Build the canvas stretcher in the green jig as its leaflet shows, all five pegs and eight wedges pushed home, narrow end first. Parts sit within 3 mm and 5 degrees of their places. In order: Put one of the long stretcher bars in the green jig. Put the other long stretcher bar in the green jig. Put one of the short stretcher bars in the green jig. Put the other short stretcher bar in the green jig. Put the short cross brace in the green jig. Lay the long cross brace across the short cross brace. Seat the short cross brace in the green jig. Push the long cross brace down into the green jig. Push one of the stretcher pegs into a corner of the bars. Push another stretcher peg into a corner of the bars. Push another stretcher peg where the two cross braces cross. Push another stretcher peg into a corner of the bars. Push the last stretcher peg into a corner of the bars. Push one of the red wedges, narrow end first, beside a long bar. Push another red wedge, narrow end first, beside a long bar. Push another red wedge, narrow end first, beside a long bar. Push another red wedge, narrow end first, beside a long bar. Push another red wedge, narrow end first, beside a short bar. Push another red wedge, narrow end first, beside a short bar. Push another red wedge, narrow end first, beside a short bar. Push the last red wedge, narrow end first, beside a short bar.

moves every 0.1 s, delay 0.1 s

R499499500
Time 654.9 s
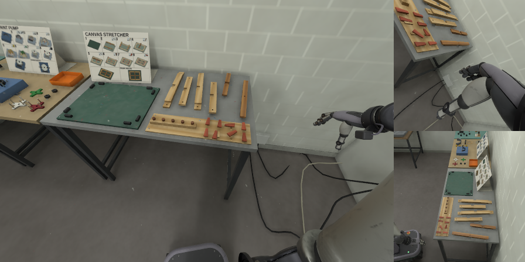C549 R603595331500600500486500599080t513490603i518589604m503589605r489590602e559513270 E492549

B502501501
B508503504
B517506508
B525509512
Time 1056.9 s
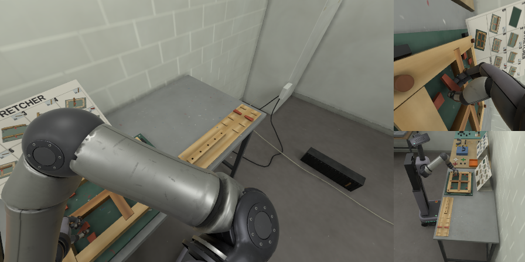C548 R412638275523592531419501559016t512526605i519553606m505554605r491535547e457540283 E444548

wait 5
R501500500
hold
hold
hold
R497502498499501501500
R494503496498501501500
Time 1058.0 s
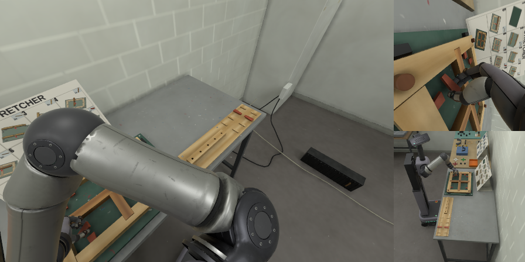C548 R412638275523592530420500560016t512526605i519553606m505554605r491535547e457540283 E444548

R493503495498501501500
R494501495
R496499495
R497498496
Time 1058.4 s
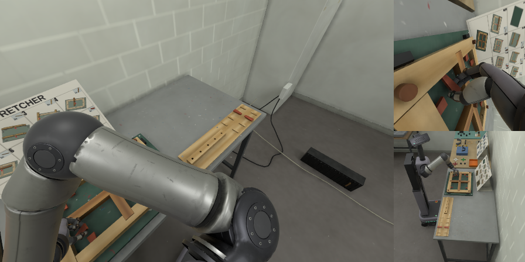C548 R410639273523593529420501560016t512526605i519553606m505554605r491535547e456542283 E444548

R498497497
R499496498499500501500
R500497499496500503500
R501498500493500506500
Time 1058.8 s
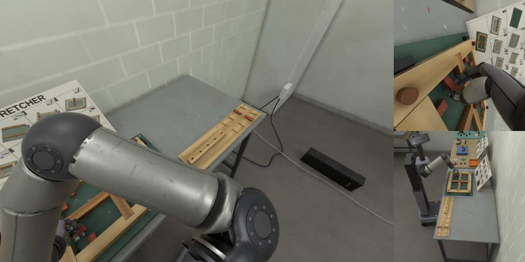C548 R409638273522593528420501560016t512526605i519553606m505554605r491535547e456542282 E444548

R501500501491500508500
R502501502489500509500
R502502501488500509500
R502503501488500509500e508499521
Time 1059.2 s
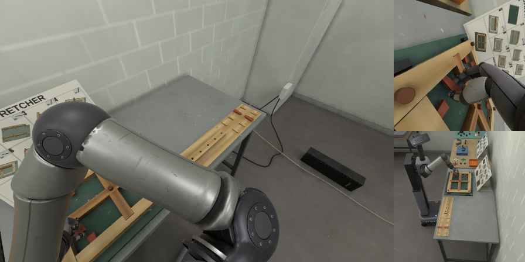C548 R409638273513598517420500560015t512526605i519553606m505554605r491535547e459539287 E444548

R501504500489500508500
R500505499490500508500
R498505498490500508500
R498504497491500508500
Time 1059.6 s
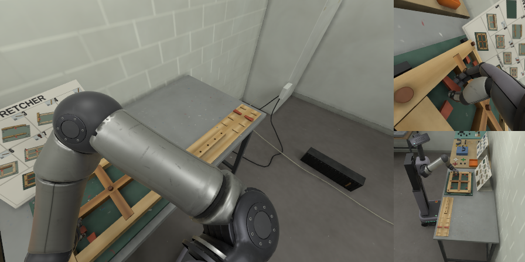C548 R409640272505600507420500560015t512526605i519553606m505554605r491535547e460540292 E444548

R498503497493500505500
hold
hold
hold
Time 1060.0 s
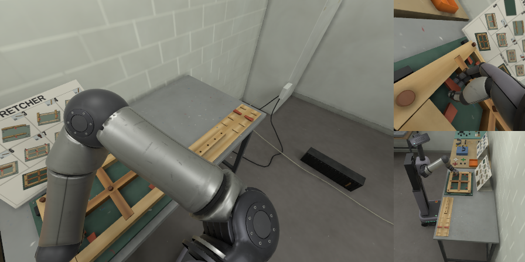C548 R408641272500600499420500560015t512526605i519553606m505554605r491535547e461541295 E444548

hold
R499500498499501501500
R498500496499502501500
R496500494498504501500
R496500492499506501500
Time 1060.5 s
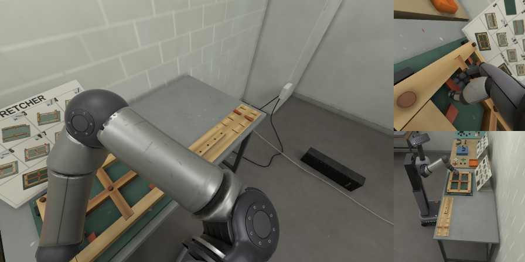C548 R407641271499600498421500561015t512526605i519553606m505554605r491535547e461542295 E444548

R496500491499506501500
R496500492500506501500
R497500494500504500500
hold
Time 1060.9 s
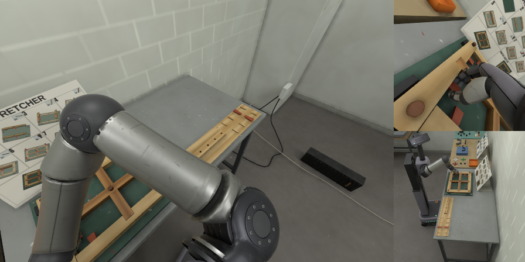C548 R406641269498600497425500566015t512526605i519553606m505554605r491535547e459543293 E444548

hold
hold
hold
Rt501504499i500498499m500497499
Rt500501500i501500500m500499500
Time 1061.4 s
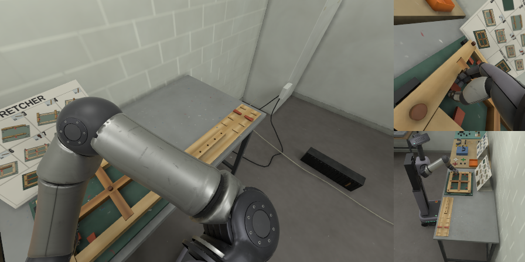C548 R406641268498600497426500567015t512526605i519553606m505554605r491535547e459543293 E444548

Rt500498500i500502500m500502500
Rt500498500i500503500m500503500
Rt500497500i500505500m500504500
Rt500493500i500508500m500506500r500499502
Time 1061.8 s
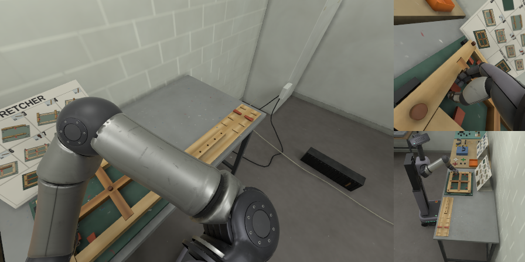C548 R406641268498600497426500567020t512523605i519554605m505556605r491535547e459543293 E444548

Rt500494500i501509500m500504500r500499504
Ri502508500r500498505
Rt500499499r500499505
Ri502504500r500500504
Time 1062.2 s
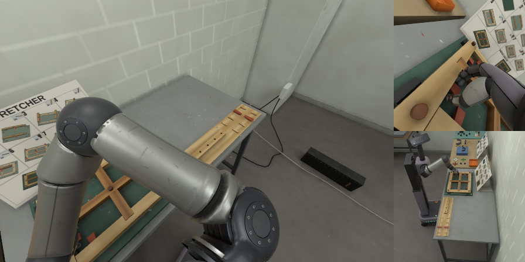C548 R406641268498600497426500567031t512517605i519561605m505561605r491534552e459543293 E444548

R499497499i502503500
R500492500i502503500r500500502
R500484500i502502501
R500475500i502501501
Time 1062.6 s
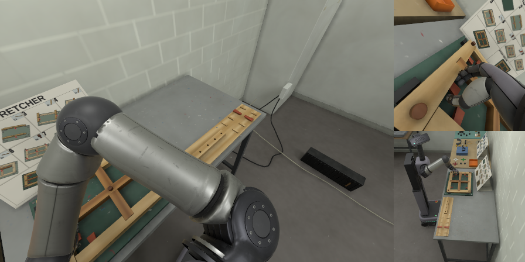C548 R406640268498600497426500567032t512517604i520564605m505561605r491534555e460542293 E444548

R500470500i502499501
R501471499i501499500
R501477499i499497500
hold
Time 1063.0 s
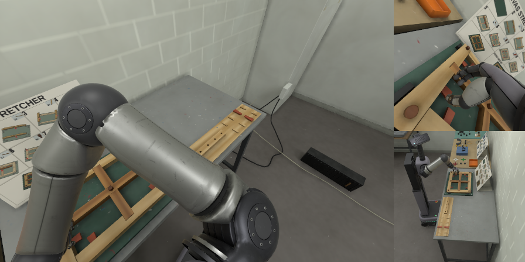C548 R406632269498600497426500567032t512517604i522563606m505561605r491534556e464536294 E444548

R500493500
hold
hold
hold
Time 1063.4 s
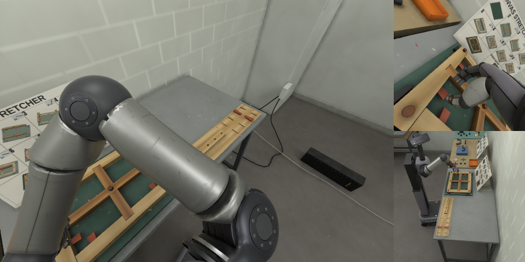C548 R406629269498600497426500567031t512517604i521561606m505561605r491534556e465535294 E444548

R503499505500504500500
R507499512500509500500
R516500527500518500500e508498511
R526500541500528500500e512497516
